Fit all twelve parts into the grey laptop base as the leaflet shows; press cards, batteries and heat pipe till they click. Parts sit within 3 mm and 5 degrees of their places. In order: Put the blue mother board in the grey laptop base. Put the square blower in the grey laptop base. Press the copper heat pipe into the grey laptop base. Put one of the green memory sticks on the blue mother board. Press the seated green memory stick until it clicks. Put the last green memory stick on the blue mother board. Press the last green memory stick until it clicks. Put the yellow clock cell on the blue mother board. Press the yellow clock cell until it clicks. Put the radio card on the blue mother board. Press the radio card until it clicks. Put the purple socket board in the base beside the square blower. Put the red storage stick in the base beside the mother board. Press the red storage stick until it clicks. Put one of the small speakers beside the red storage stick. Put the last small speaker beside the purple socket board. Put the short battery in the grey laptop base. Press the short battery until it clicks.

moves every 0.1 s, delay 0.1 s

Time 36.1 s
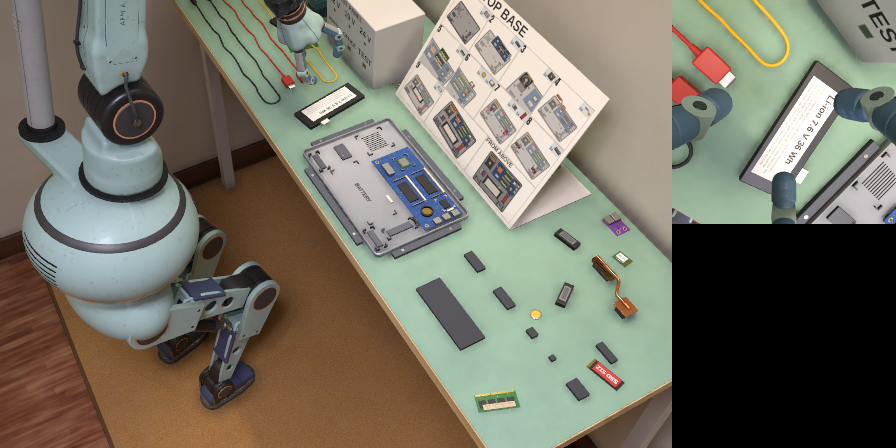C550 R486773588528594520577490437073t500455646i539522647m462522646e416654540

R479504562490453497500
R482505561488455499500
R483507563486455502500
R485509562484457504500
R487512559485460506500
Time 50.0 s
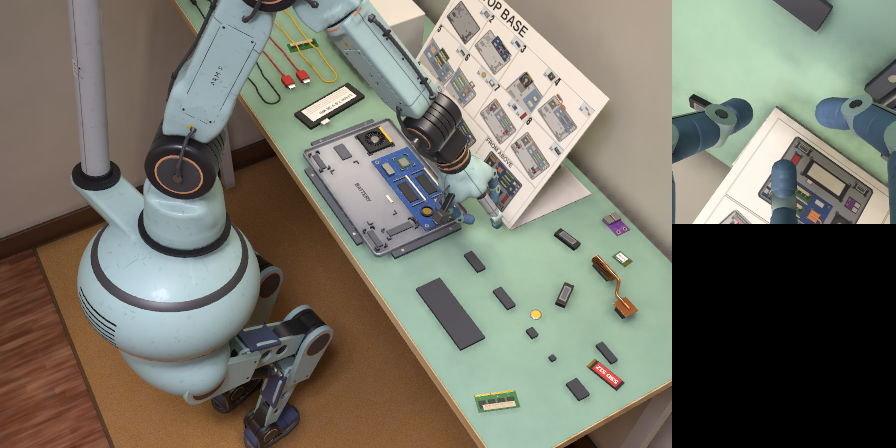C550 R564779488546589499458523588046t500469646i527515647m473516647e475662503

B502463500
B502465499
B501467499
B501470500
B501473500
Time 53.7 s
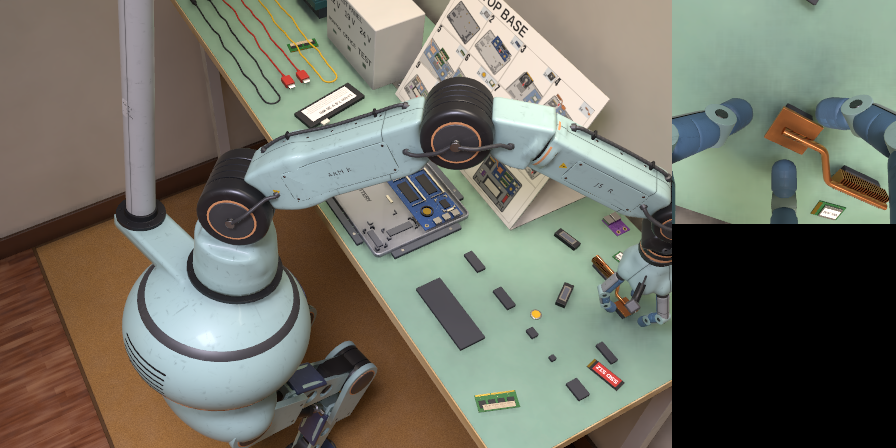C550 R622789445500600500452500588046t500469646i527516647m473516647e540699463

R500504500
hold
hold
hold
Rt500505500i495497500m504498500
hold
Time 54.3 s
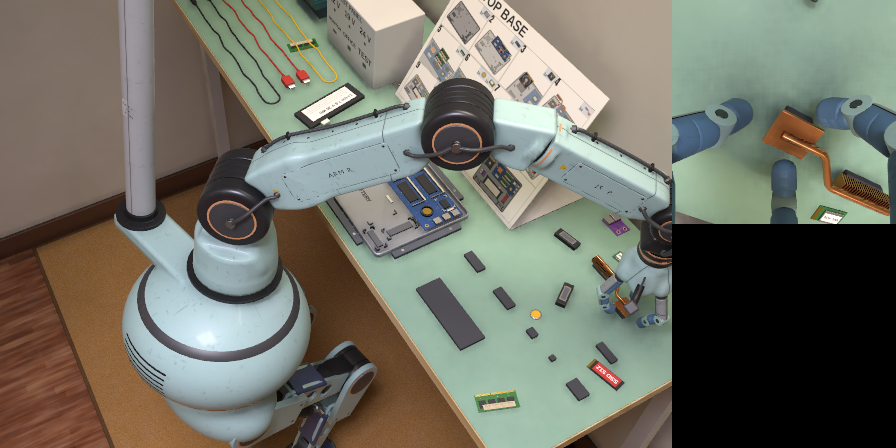C550 R622790445500600500452500588046t500469646i527515647m473516647e541700463

Rt500505500m504498500
Rt500505500i495497500m504497500
Rt500505500i495497500m504497500
Rt500505500m504497500
Rt500505500i495497500m504498500
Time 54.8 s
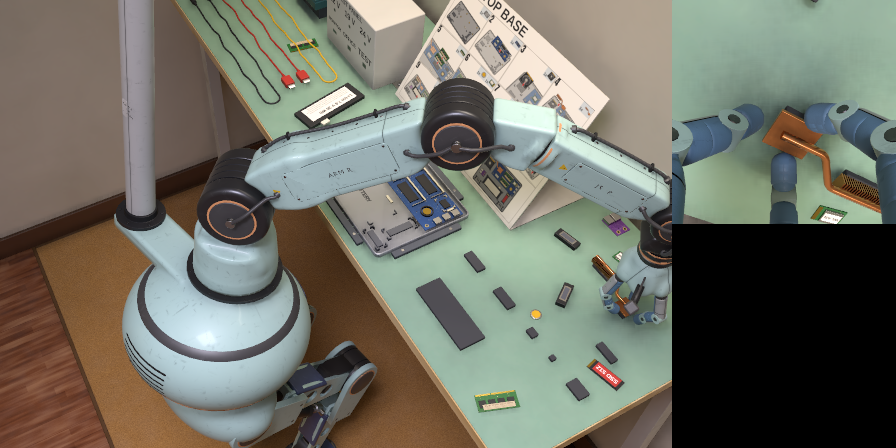C550 R622790445500600500452500588030t500478646i520511647m479512647e541700463

Rt500505500i499500500m500501500
Rt500505500
Rt500505500i500501499
Rt500505500
Rt500505500
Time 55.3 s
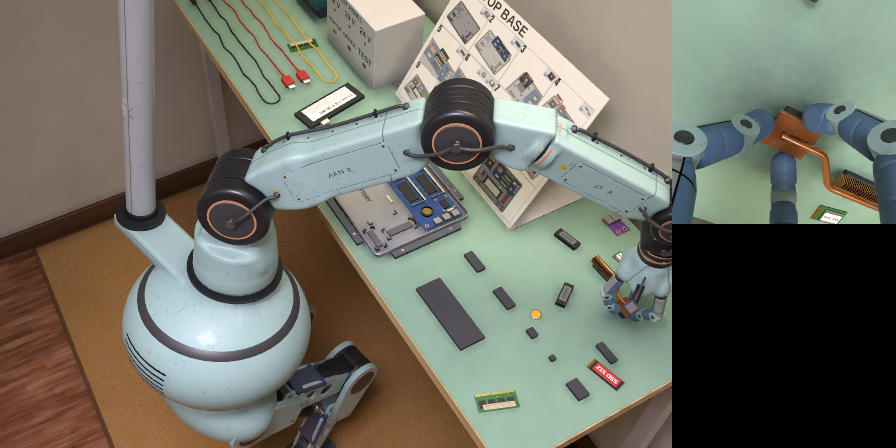C550 R622790445500600500452500588026t500484647i519511647m478512647e541700463

Rt500501499i495497498m505497498
Rt500503497i491495496m509494496
R500499500
R500495500t500504498i492496497m508496497
R500492500m506498498
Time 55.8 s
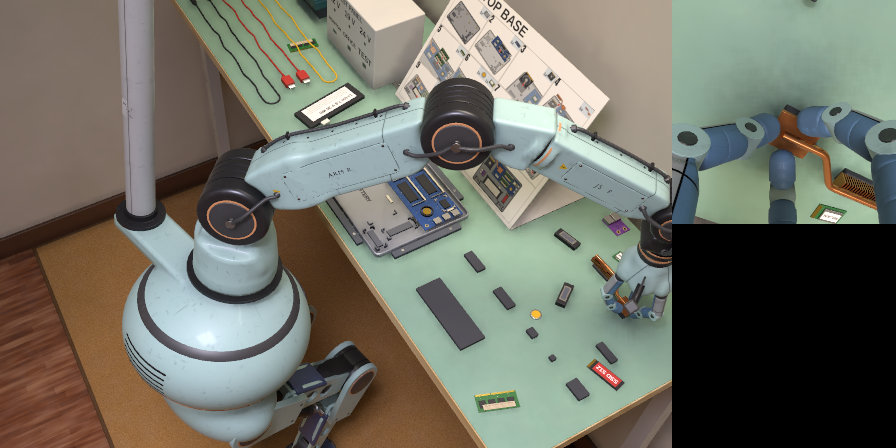C550 R622790445500600500452500588018t500488645i517509645m481509645e541700463

R500488500i492497498m507498498
R500489500t500503499i491497497m509497497
R500494500t500503499i490496496m510496496
Rt500504498i489496495m511496495
hold
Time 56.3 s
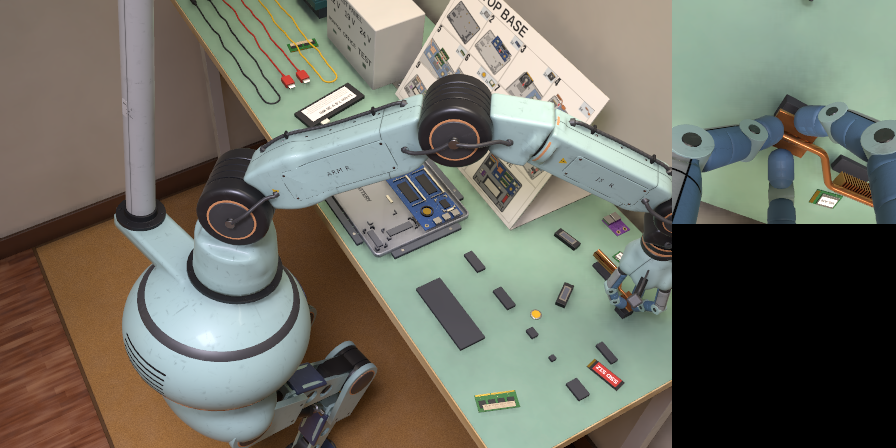C550 R622786445500600500452500588015t500491644i516507646m481508646e540698463

hold
R490491503
R479483506500500498500
R465480510499500493500
R453484513499500488500
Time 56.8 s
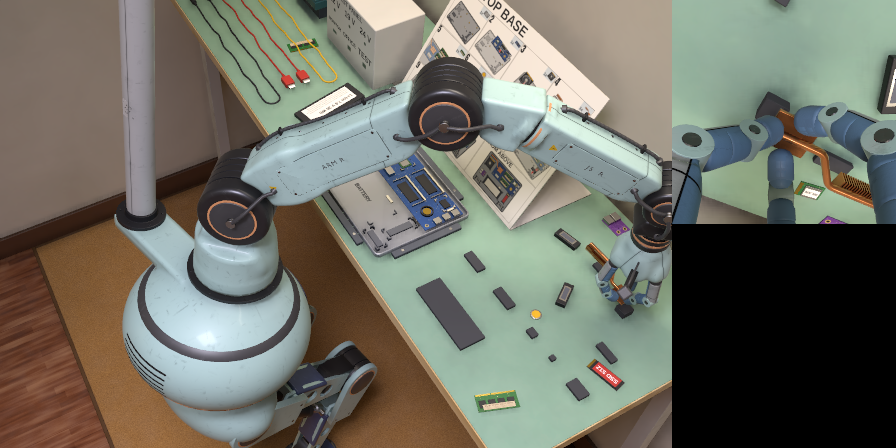C550 R616781447503600500452502588015t500491644i516507646m481508646e536692465

R444487518499500485500
R438490521499500483500
R436493524499500485500
R436495526501501489500
R439497530502500494500
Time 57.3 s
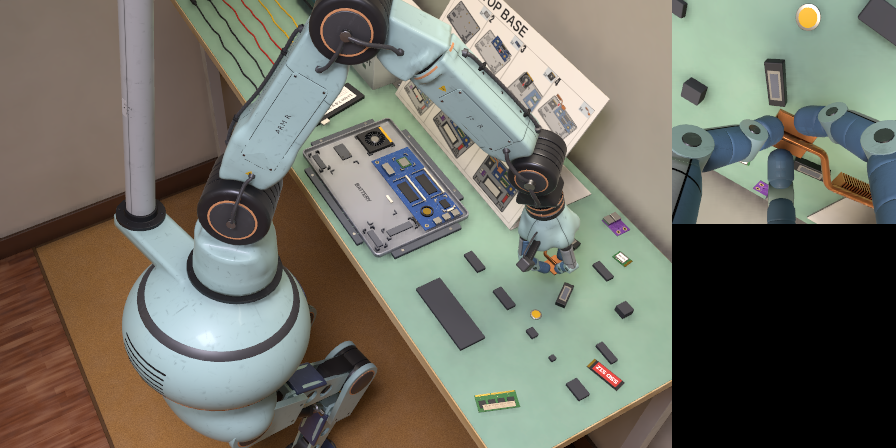C550 R586775458532595497455518588015t500491644i516507646m481508646e503663477

R442498532503500499500
R445499537503500504500
R448500540504500507500
R450501545504499508500
R455502547504499508500
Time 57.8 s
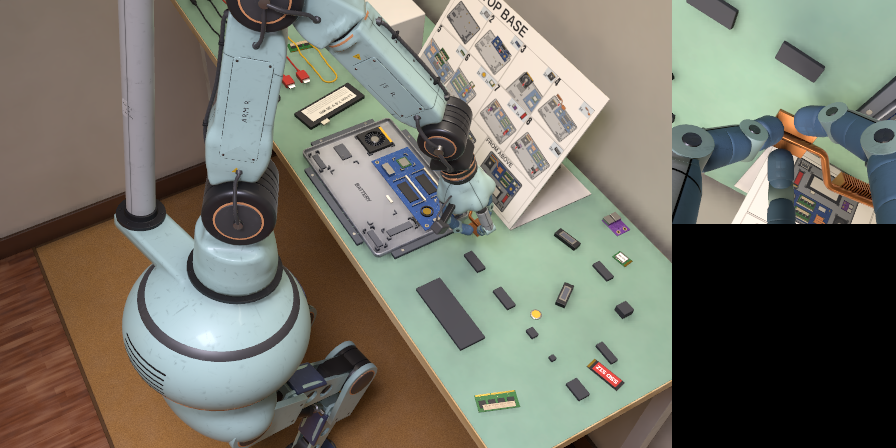C550 R556773478531595502455513589015t500491644i516507646m481508646e475654483

R459504552503500510500
R464505556502500512500
R471507558500500513500
R476510560499500514500
R481513559497500513500
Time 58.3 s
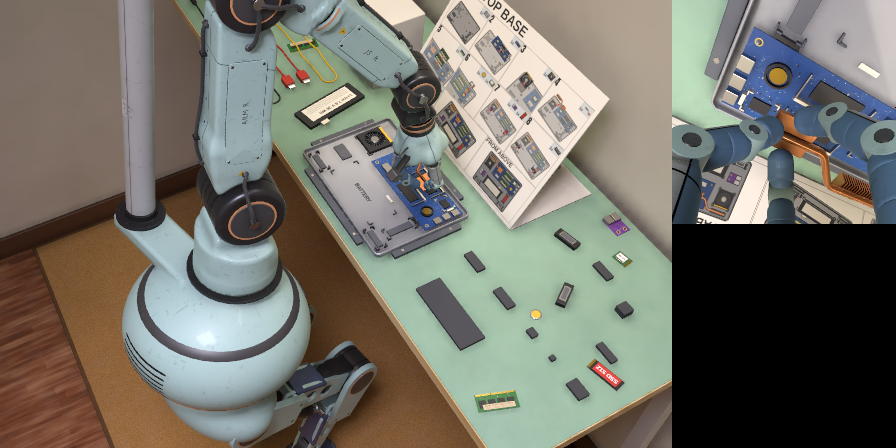C550 R536776508514599504454503589015t500491644i516507646m481508646e468653481

R487515552496500510500
R492516541497500507500
R496516529
R499514517500500502500
R499513509
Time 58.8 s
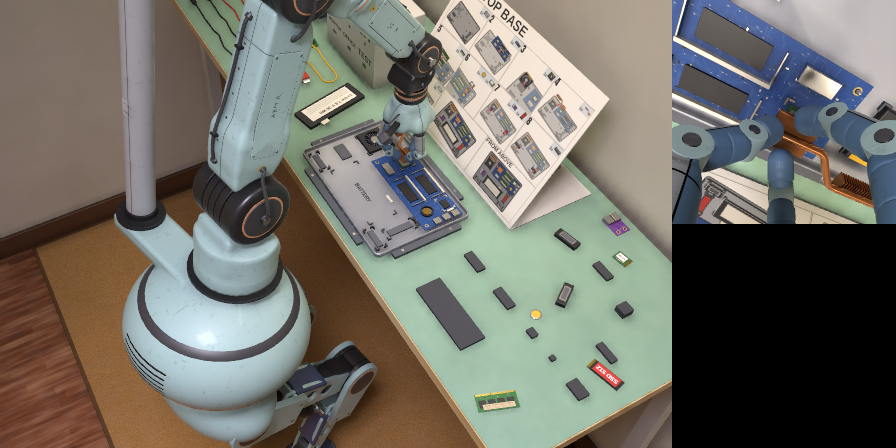C550 R531784529502600499454501589015t500491644i516507646m481508646e483657491

R500509504
hold
hold
hold
R500501500
R500503500500501500500
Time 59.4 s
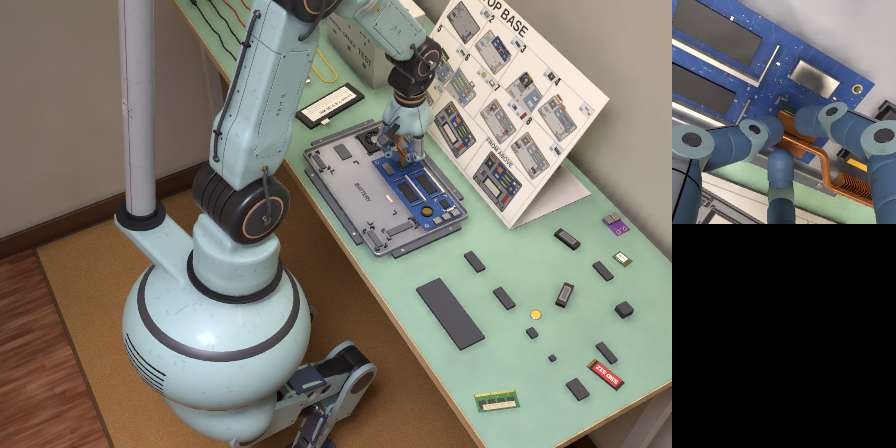C550 R531787531501600499454501589015t500491644i516507646m481508646e486659494

R500504500
R500504500
R500505500
R500505500
R500504500
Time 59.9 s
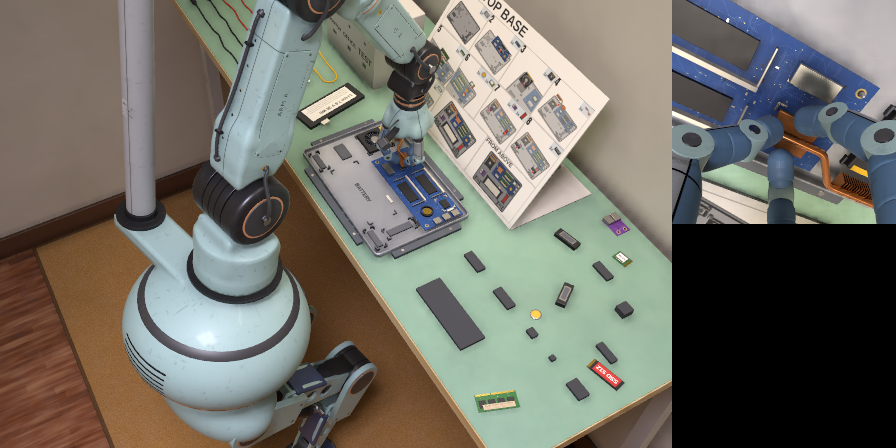C550 R531789531501600499454501589015t500491644i516507646m481508646e487660495

hold
R500500500
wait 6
R500502500
R500505500
R500508500
R500510500500500501500
R500512500
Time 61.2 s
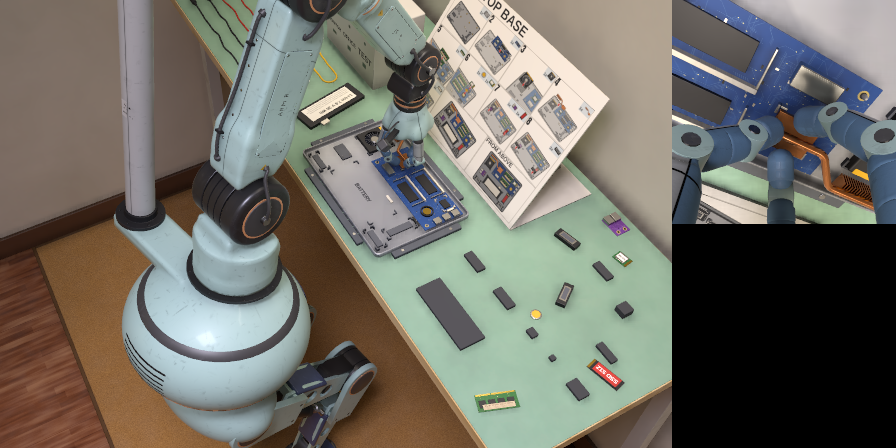C550 R531790531501600500454501589015t500491644i516507645m481508645e488660495

R500513500
R500514500
hold
hold
R500500501t500503500i490497497m510497497
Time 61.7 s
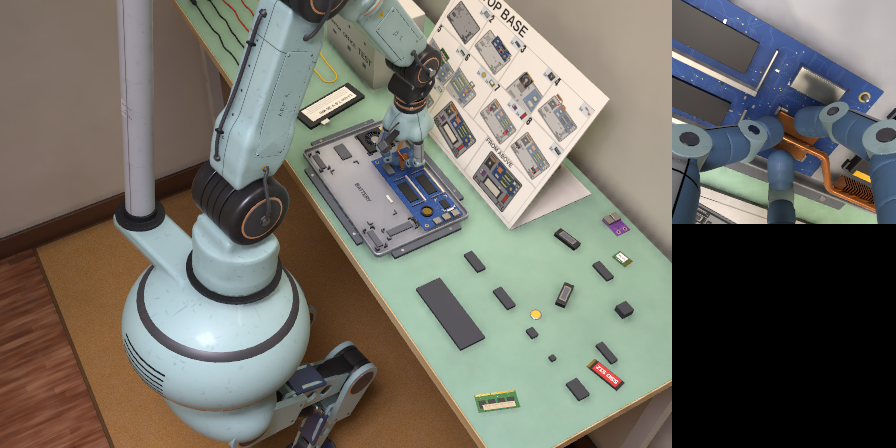C550 R531790531501600500454500589015t500491643i516507645m481508645e488660496

R500498501t500497502i495499499m507499499
R500493500t500489502i502503500m501502500
R499488499t500484503i505505501m498504501
R500490500t500486502i506506501m497504501
Rm497503501
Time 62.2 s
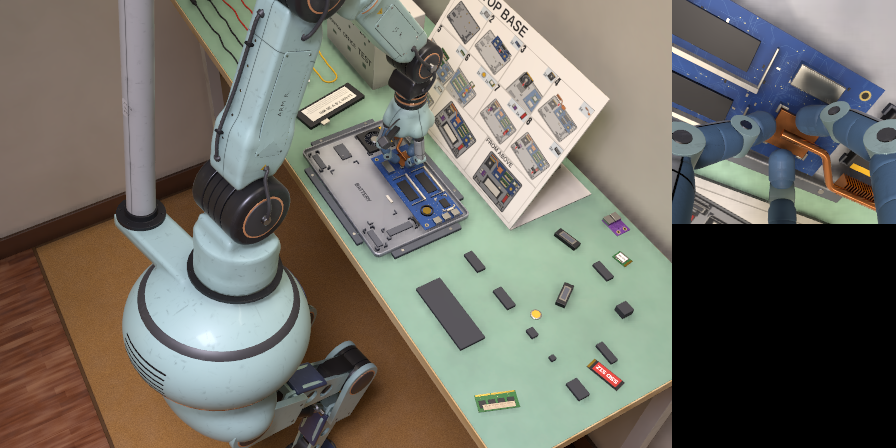C550 R531788531500600499454501589023t500482646i517509646m481510646e486659494

Rt500498500
R500500500i501501500
Rt500506500i495497500m505497500
Rt500512500i490494500m510494500
Rt500512500i490494500m510494500
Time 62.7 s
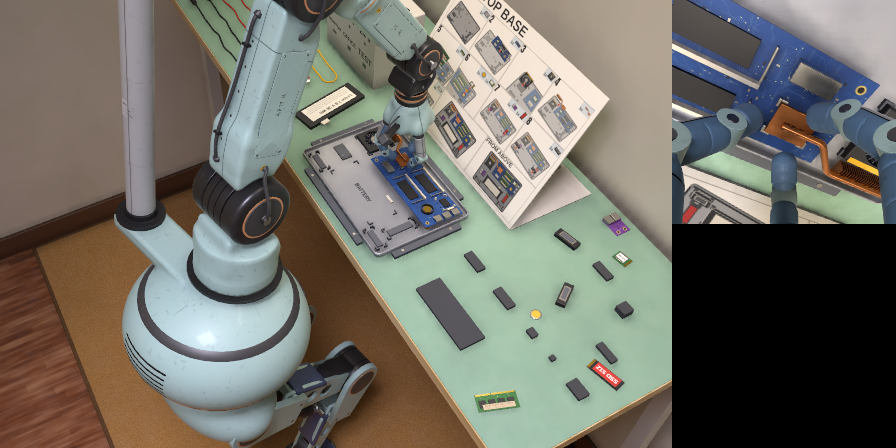C550 R531786531500600499454501589032t500476647i521512647m479512647e486659494

Rt500504498i494496497m506496497
Rt500516492i479488487m521488487
Rt500506497i492496496m508495496
Rt500516492i481489488m519489488
Rt500517490i479489485m521489485
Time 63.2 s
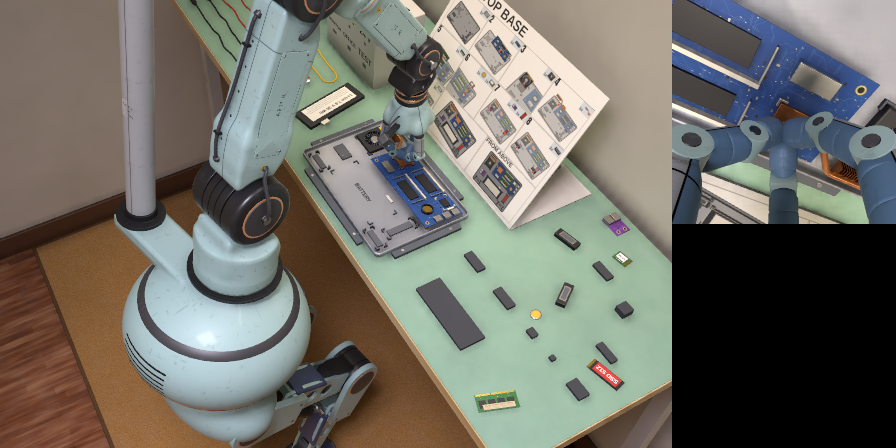C550 R531786531500600499454501589000t500492643i506503642m495503642e486659494

Rt500512494i486492491m514492491
Rt500495502i505503503m495503503
Rt500496502i504502502m497502502
Rt500496502i505503503m495502503
Rt500503499i496498498m504498498
Rt500512493i485492490m515492490
Rt500518489i477487483m522487483
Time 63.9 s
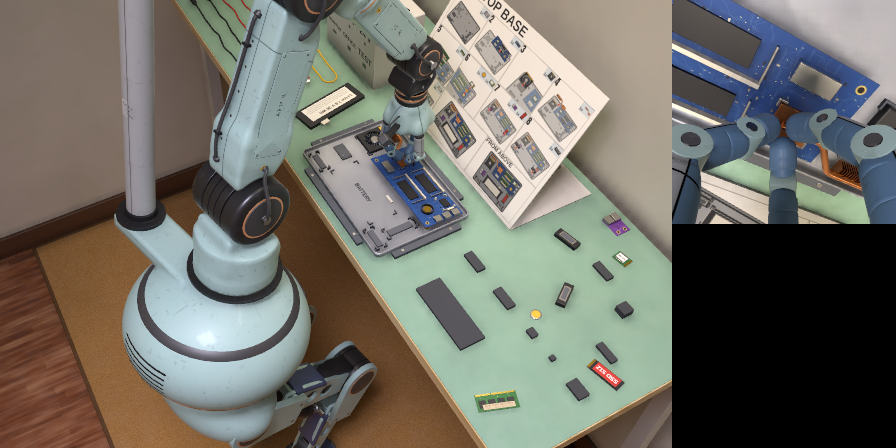C550 R531787531500600499454501589005t500489645i509505645m491504645e486659494

Rt500512493i485492489m515491489
R499500502t500504498i494496496m507496496
R498501503t500498501i502501501m498501501
R498503503501500500500t500497501i504502502m497502501
R499505502
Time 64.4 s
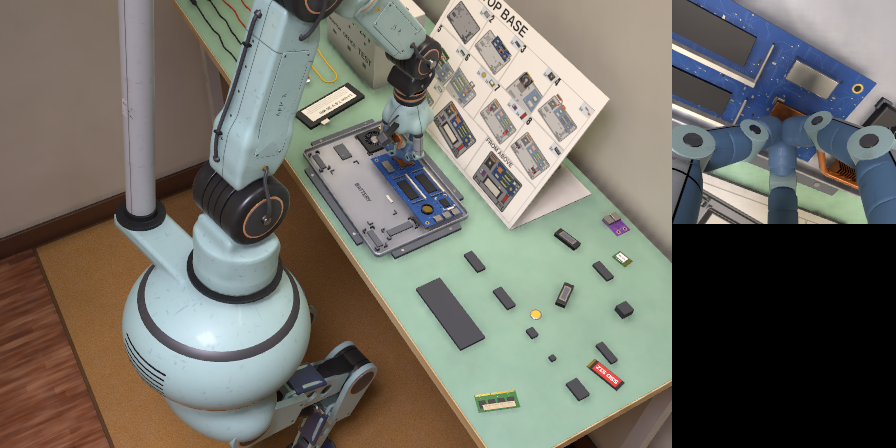C550 R530787532500600500454501589000t500491644i507503643m493503644e486659494

R500505501t500501499i498499499m502499499
R500505500t500510495i488494493m512493493
R500499499t500518489i478488483m521488484
Rt500520487i476487480m523487481
R500500500t500516490i480489484m520489484
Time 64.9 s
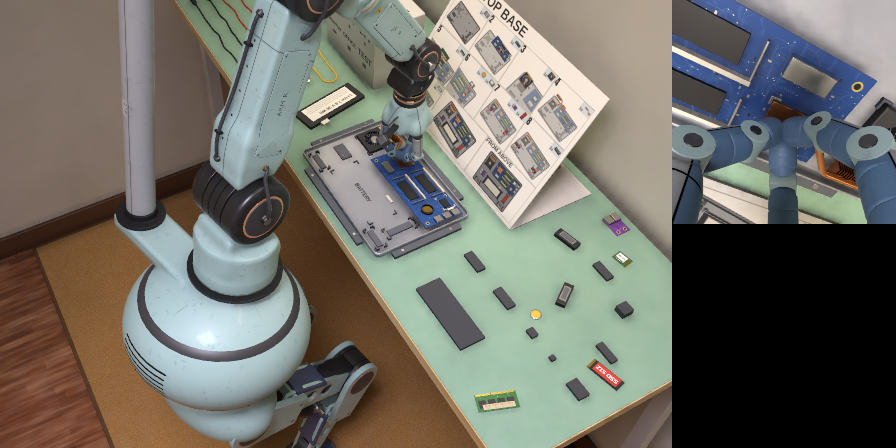C550 R530788532500600500455500589000t500493643i506502643m495502642e486659494

Rt500516489i480489483m520489483
Ri479488482m521489482
Rt500516488i479488481
Rt500511492i485491487m515492488
R500501500t500505496i492495493m508496494
Rt500499500i500499499m500501500
R501501500500501500500t500494502i506503503m495504503
R501501500m495504503
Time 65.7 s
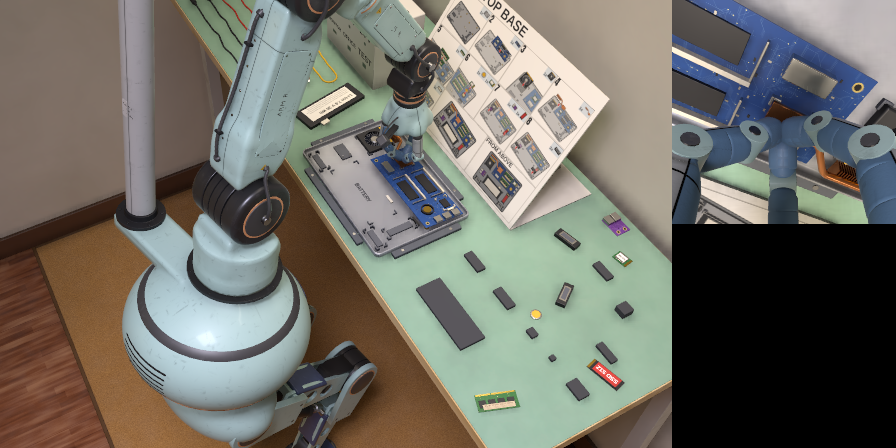C550 R530788532500600500454500589000t500491643i507502642m494502642e487660495

Ri504502502
R500499500t500503499i497499499m502499499
R500496500t500505498i494497497m505497497
R500495500t500506498i493497497m507496497
Rt500505499i494497497m506496497
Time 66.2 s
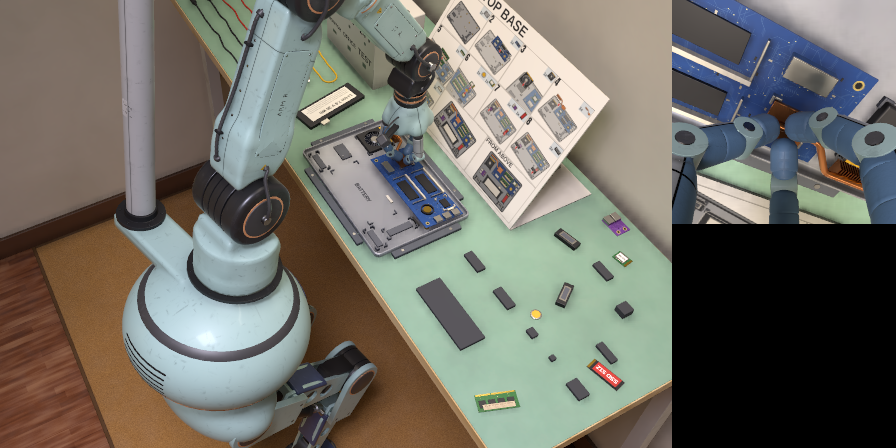C550 R531788532500600500455500589003t500489644i509503643m492505643e486659494

Rt500502500i496499499m503498499
Rt500498502i502502502m498501502
hold
R500498500m498501501
R500495500t500498501i502502501m497502501
R498491500t500496501i504503502m495503502
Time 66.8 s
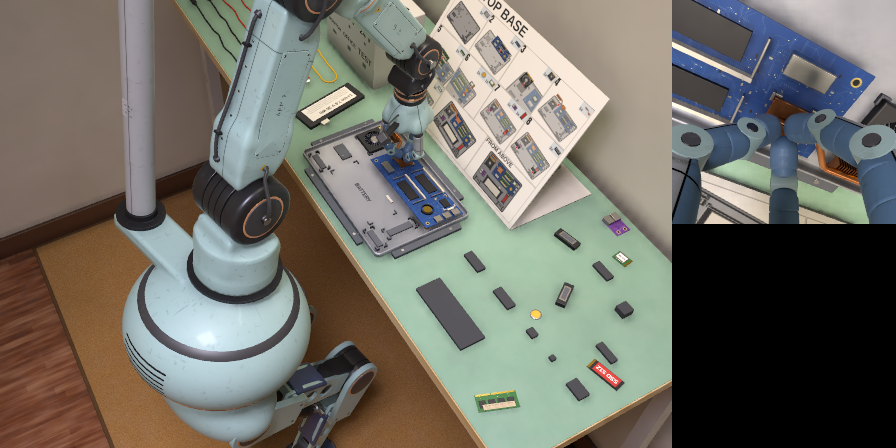C550 R531786532500600500455500589004t500489645i509504645m492504644e486659494

R494487499500498499500t500495501i504503502m495503502
R487487496500492499500t500497501
R477490492500484498500
R469497489501477497500
R466507488501474497500
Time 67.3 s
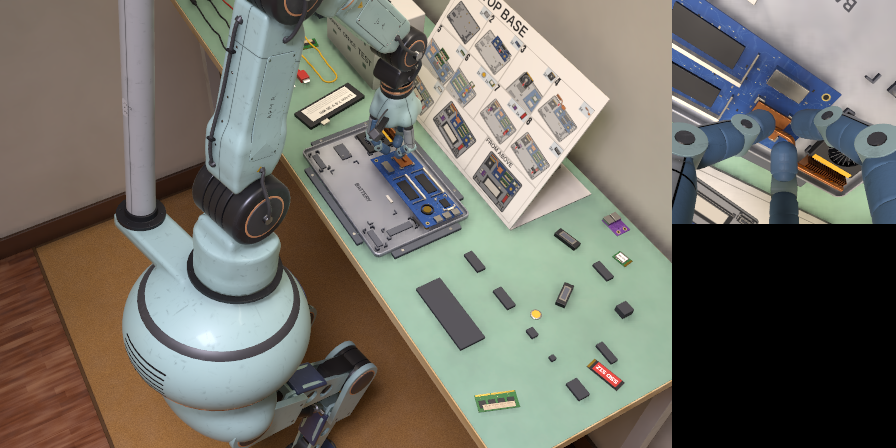C550 R523781530503600501441501581014t500485647i513507647m487507646e479656488

R471515490500478497500
R481518493500485498500
R490517496500492499500
R495515498
R498511500
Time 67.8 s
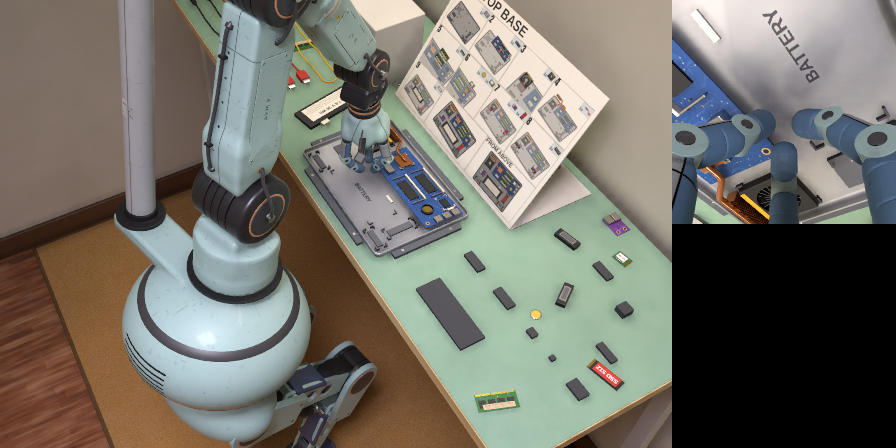C550 R512788526507600503420504560014t500485647i513507647m487507646e475655485

R499505500
hold
hold
hold
hold
R501500501
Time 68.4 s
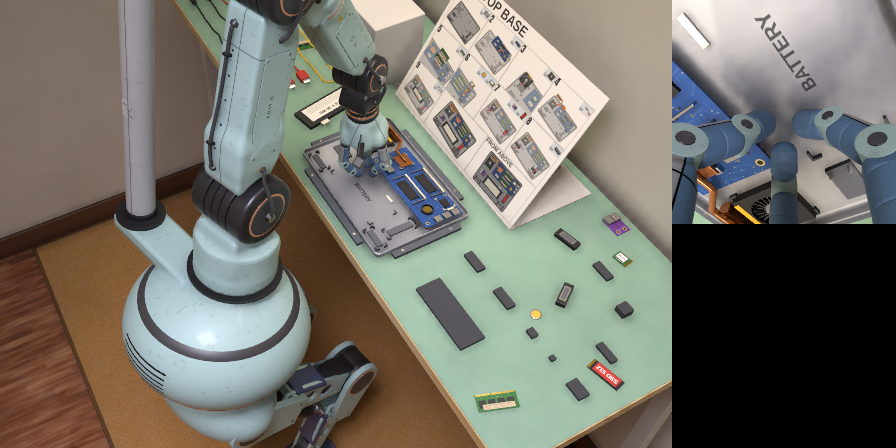C550 R512790526507600503420503560014t500485647i513507647m487507646e476655487

R502501502
R502501503
R502500503
hold
R501500501
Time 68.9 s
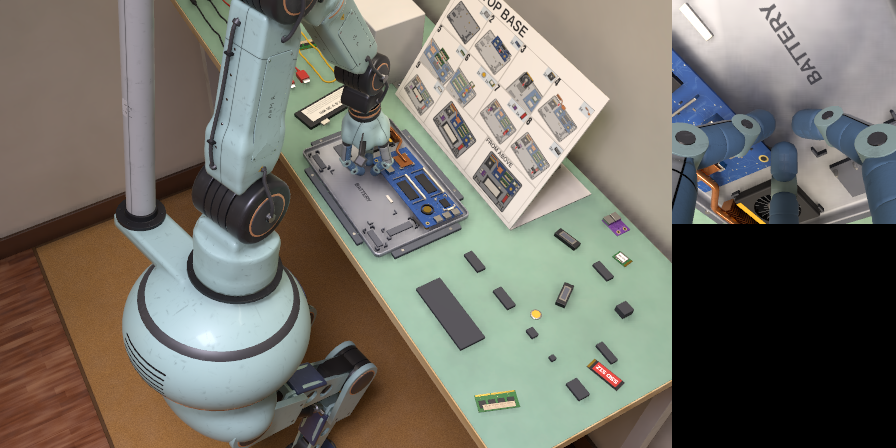C550 R513790527507600503420503560014t500485647i513507647m487508646e477656488

R501500502
R502500502
hold
R501500501
R499500500
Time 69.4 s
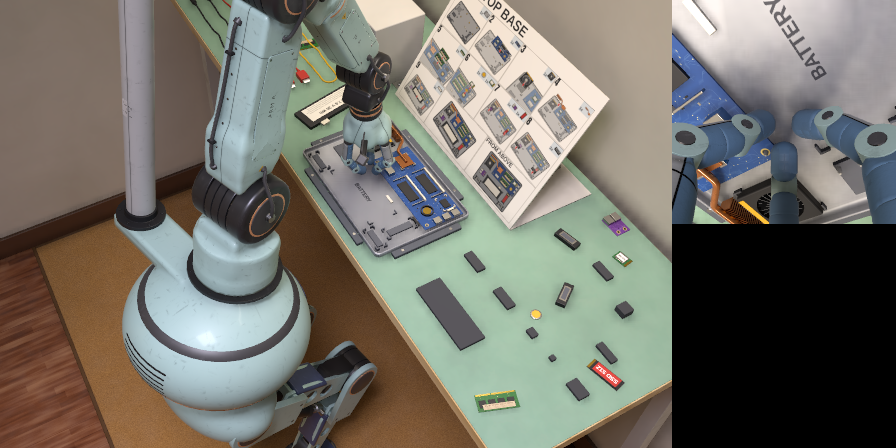C550 R513790528507600503420503560014t500485647i513507647m487508646e478656488

R498499497
R497497496
R498496497
R499496498
hold
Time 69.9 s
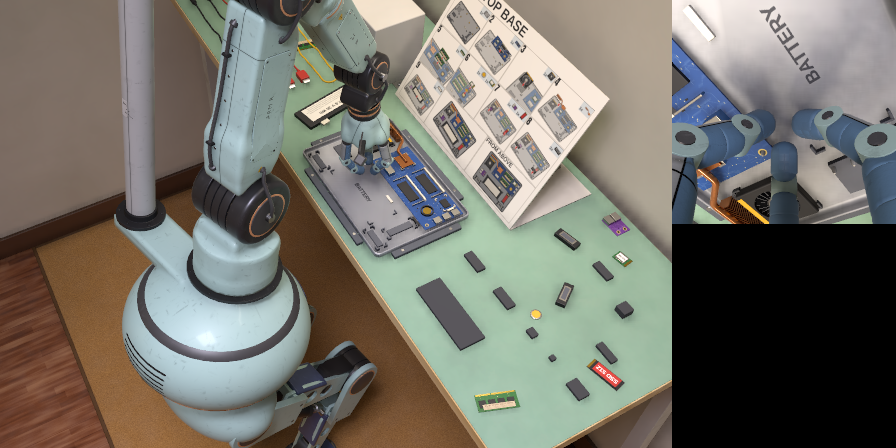C550 R512789527507600503420503560014t500485647i513507647m487508646e476655487

hold
R499489502t500498500i502502500m498501500
R499477506502501500500t500486500i512508500m487507500
R498470515505505499500t500485500i513508500
R497470526508510498500
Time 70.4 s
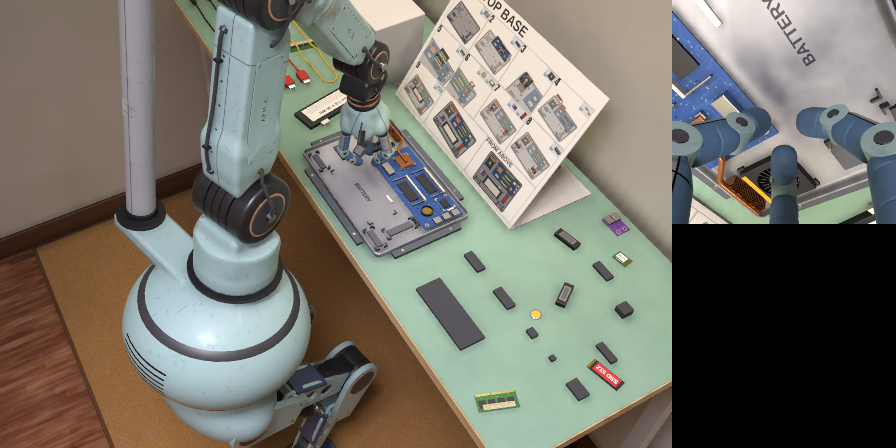C550 R512782529507600505421502561026t500478647i518511647m482510646e473654483

R495478538511514498500m495503500
R494491544513517498500t500499500
R495506537512514499500
R497515525508508500500
R498513513505504500500
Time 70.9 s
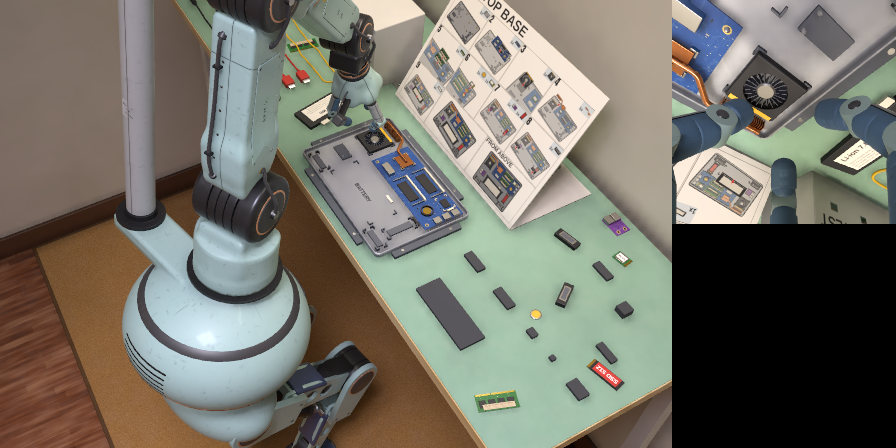C550 R510777548514597521438492578044t500470647i526515647m474515646e471653480

hold
hold
R500500499500500500500
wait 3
Rt500493502i506503502m493504502
Rt500476505i521512505m479512505
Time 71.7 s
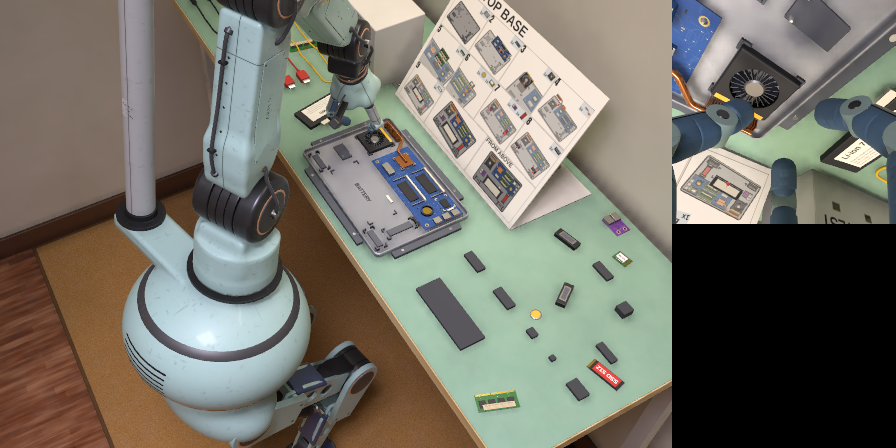C550 R510779550515596523440490579044t500470647i526515647m474515646e473654484

Rt500461503i536520503m464521503
Rt500460499i538522498m462522498
Rt500469495i527516495m473516495
hold
hold
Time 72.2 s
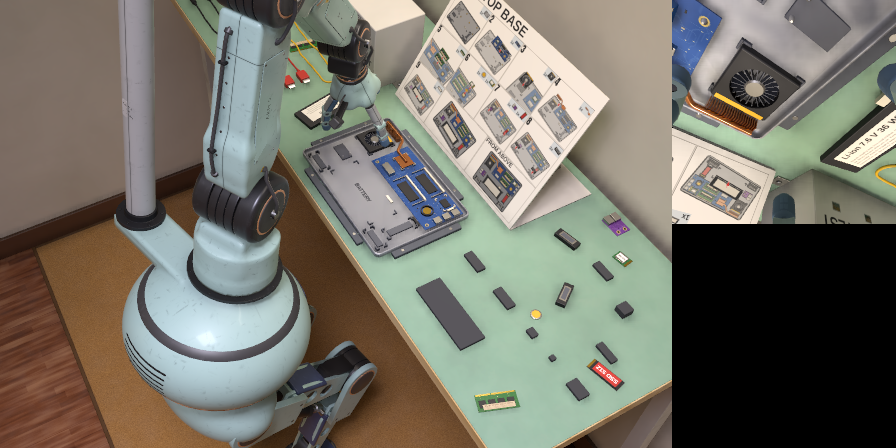C550 R510779550515596523440490579134t500425649i565538649m435538649e473654484

Rt500497499
Rt500499500
hold
Rt500501500 B501502500
B502507500
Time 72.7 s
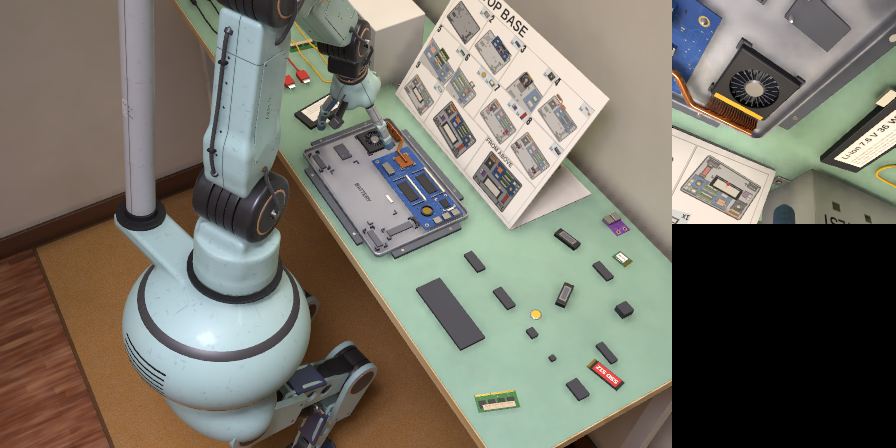C550 R510779550515596523440490579142t500417647i570541647m430541647e473654484

R500500501 B503512500
B504517500
B506521500
B507525500
B508529500
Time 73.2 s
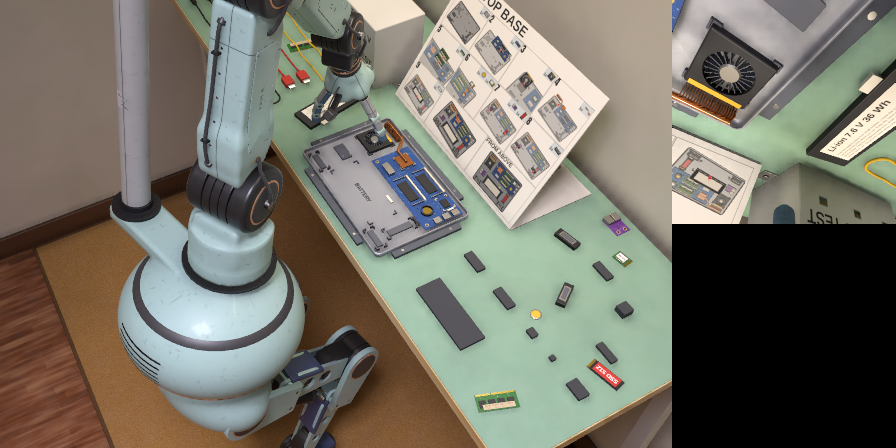C550 R506779556514596523440490579142t500418647i570541647m430541647e470654490

B509532500
B509534501
B510536501
B510537500
B510537500
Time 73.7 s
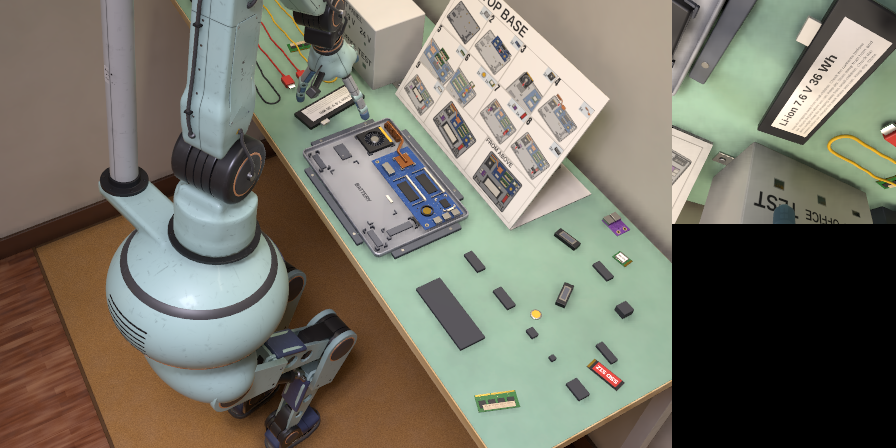C550 R498779572514596523440490579142t500418646i570541647m430541647e461654506

B510537500
B510536500
B510535500
B509532501
B508529501
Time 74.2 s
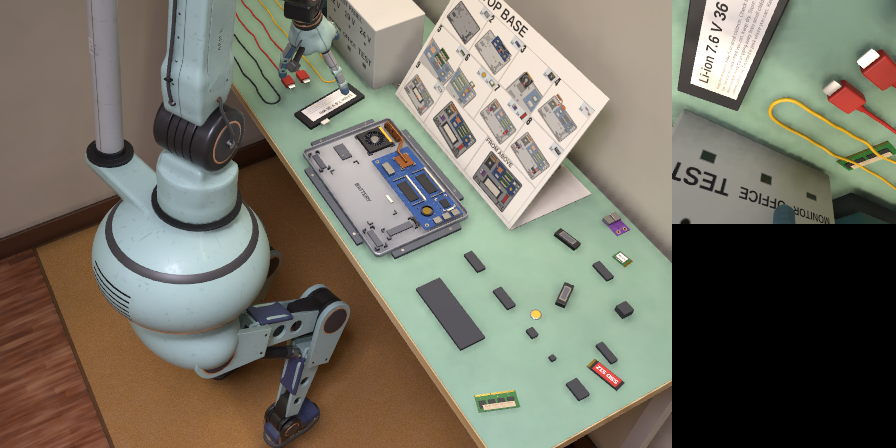C550 R488779591515596523440490579142t500418646i570541647m430541647e452654524

B507526500
B506522500
B505518500
B503513500
B502508500
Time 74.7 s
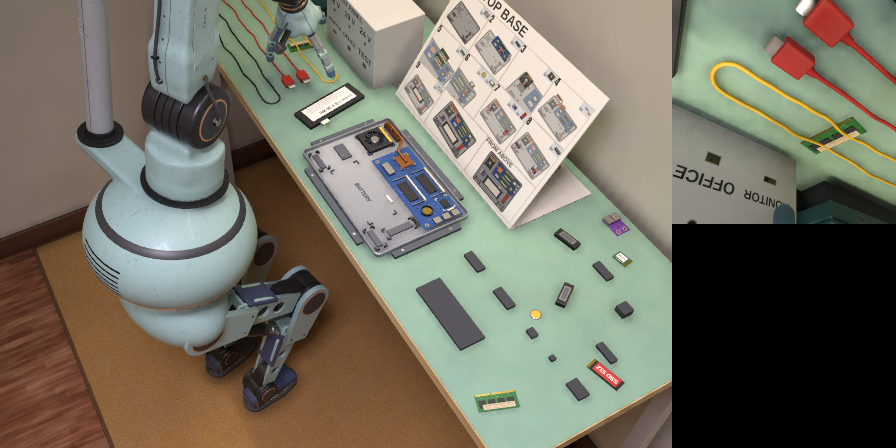C550 R482779603515596523440490579142t500418646i570541647m430541647e445654536

hold
hold
hold
hold
hold
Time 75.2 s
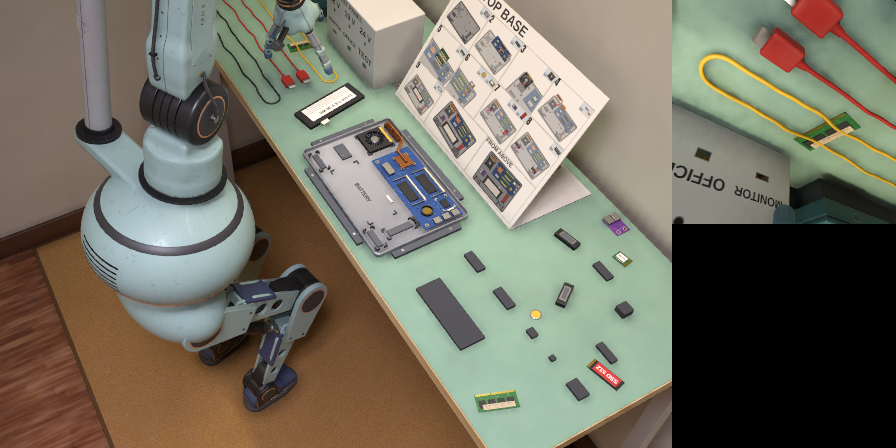C550 R481779605514596523440490579142t500418646i570541647m430541647e444654538

R498498500t500511500i491495500m509494500
R497496500t500512500i490494500m511494500
R495495501t500511500i491494500m510494500
R493496502500501500500t500508499i492495499m509495499
R492497502500502501500t500506500i491495500m510494500
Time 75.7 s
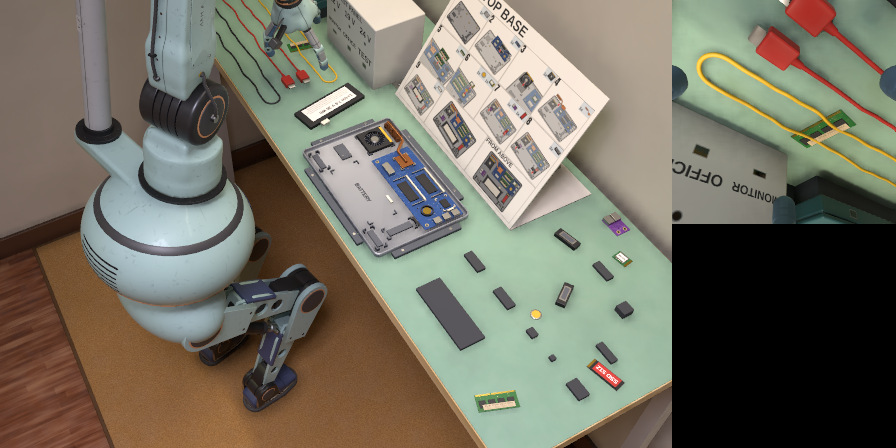C550 R479778605515596523440490579124t500430647i561535647m440535647e443654537

R491498502500502501500t500505500i491495500m510494500
R490499503501502502500t500506500i490494500m511494500
R490499504501503502500t500507500i490494500m510494500
R489499506501504502500t500508500i490494500m510494500
R490500508502505502500t500508500i490494499m510494496
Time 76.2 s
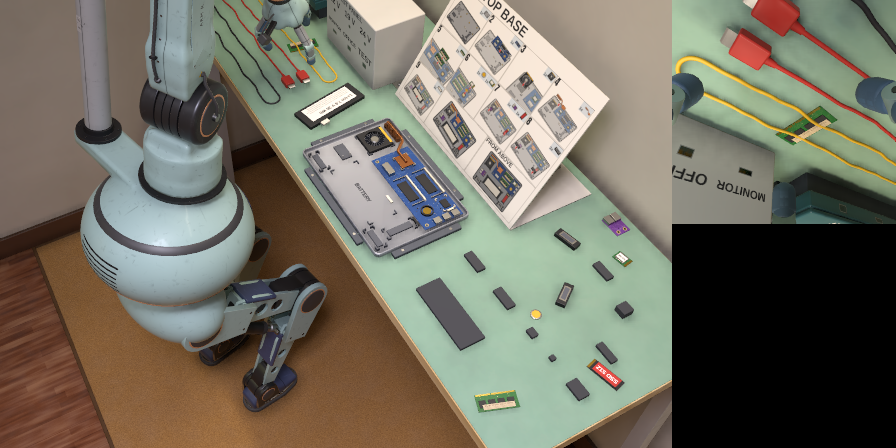C550 R474777606513596524444488582096t500439647i548527647m454526647e443654535

R491502511502505503500t500508500i490494495m510494493
R493503513502506503500t500509500i490494491m511494488
R497505515503506502500t500509500i489494487m505497494
R500506516503505501500t500512495i496498494m504498494
R502507516500505502500t500512491i496498494m503498496
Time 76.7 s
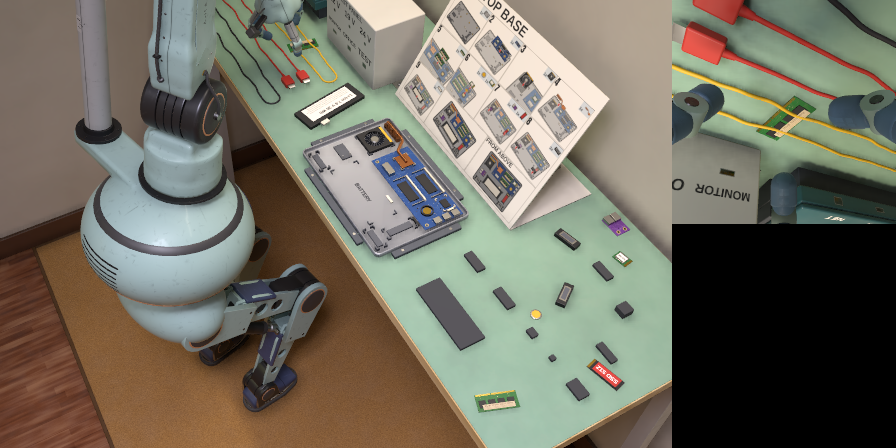C550 R471778613512596526453483586064t500452647i532518639m470518637e444654539

R504507516497505504500t500511488
R506507515494504504500t500510492i495497497m504498498
R506507514492503504500t500514497i486492492m514492492
R506507513492503504500t500500501i500500499m499500500
R506508511492503504500t500500498i501500500m499500500
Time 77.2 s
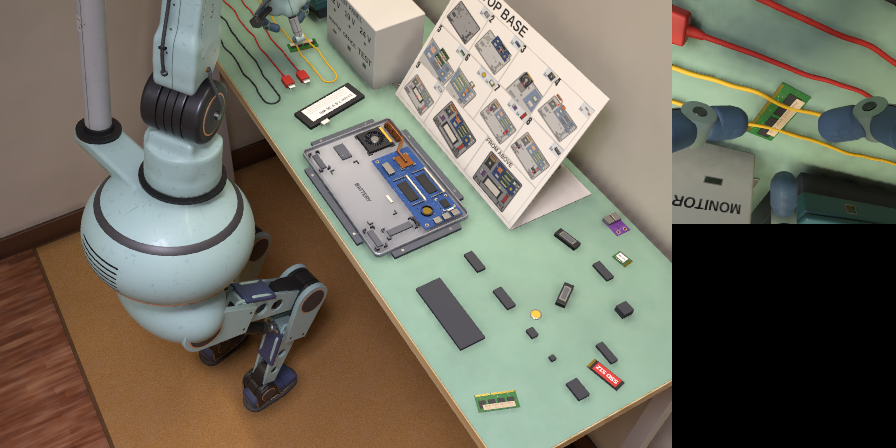C550 R473782621508598518461487591041t500470635i524514632m476514632e449658551

R506507509493502503500t500495497i508504503m492504503
R505507508494501503500
R504507507495501503500
R504507506495501502500i501501501
R504506505496501501500
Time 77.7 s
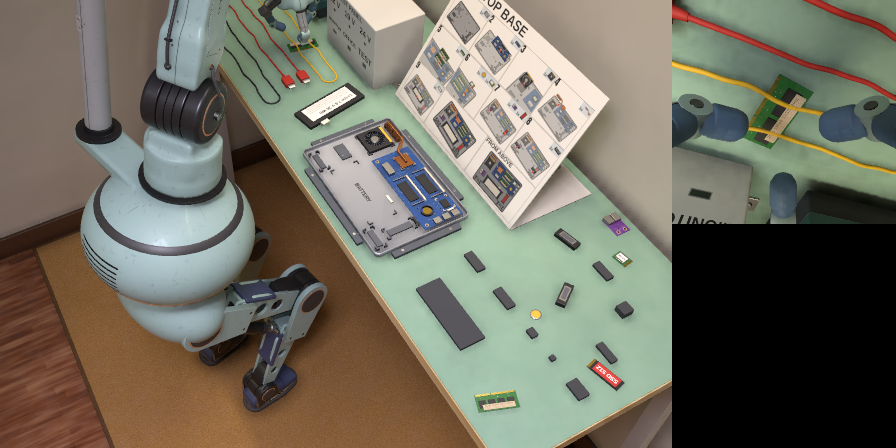C550 R475786625502600505465496594047t500468633i527515632m473515632e454663562

R503506504497501501500
R502506503
R502506503499501501500
R501506502
R501505502
